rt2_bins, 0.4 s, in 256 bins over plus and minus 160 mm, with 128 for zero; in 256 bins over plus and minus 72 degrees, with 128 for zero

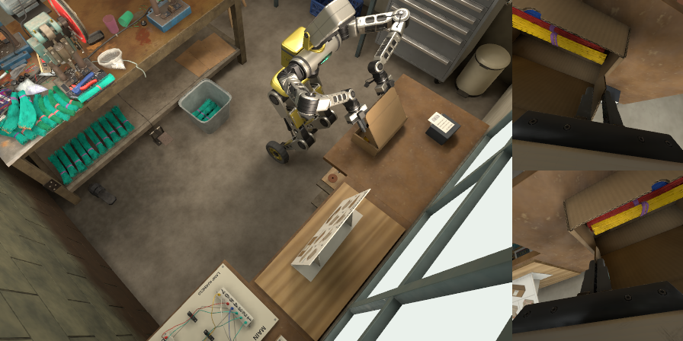R 483 -115 137, 71 -3 -71, 15 98 11, 2. L 486 126 139, 71 0 -70, -11 99 -11, 18. Base. Camera 774 -1133 1697, -32 28 -91, 73 68 -5

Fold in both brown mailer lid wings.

0 128 128 128 128 128 128 255 110 137 149 130 129 125 202 128 128 128
